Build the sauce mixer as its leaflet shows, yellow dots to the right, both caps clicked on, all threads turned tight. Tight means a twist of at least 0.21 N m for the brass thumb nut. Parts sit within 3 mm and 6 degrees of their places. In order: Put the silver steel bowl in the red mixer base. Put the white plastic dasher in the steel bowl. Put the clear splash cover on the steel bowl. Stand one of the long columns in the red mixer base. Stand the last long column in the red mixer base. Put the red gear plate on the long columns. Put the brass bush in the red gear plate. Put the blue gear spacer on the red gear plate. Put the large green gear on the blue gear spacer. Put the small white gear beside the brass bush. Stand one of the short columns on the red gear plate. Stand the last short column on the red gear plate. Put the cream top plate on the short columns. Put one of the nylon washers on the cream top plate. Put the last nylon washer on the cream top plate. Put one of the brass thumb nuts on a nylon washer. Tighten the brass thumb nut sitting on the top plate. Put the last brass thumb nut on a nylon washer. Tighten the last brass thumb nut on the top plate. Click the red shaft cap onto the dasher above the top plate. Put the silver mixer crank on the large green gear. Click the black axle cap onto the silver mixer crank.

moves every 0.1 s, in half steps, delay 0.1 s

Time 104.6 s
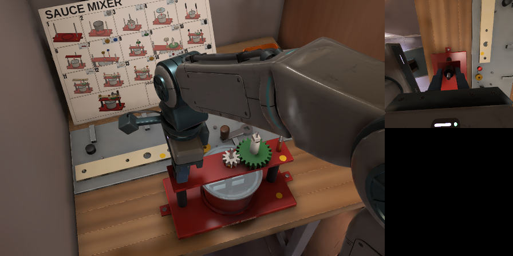C551 R489643343491600498473500596030e541547278

R480440533501500498500
R462476557500500497500
R451514576501500496504
R446536588501500496500
R445542587501500496500
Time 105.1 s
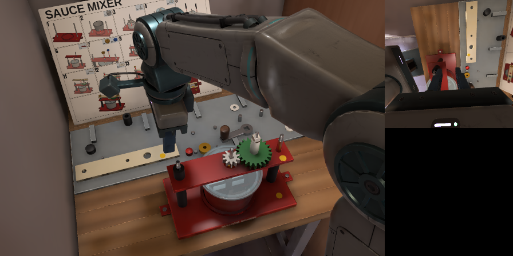C551 R481636357493600498473500596034e530550291

R446544585
R446546585503500497500e432544574
R449548585e432550571
R448550582503500497500
R448552582
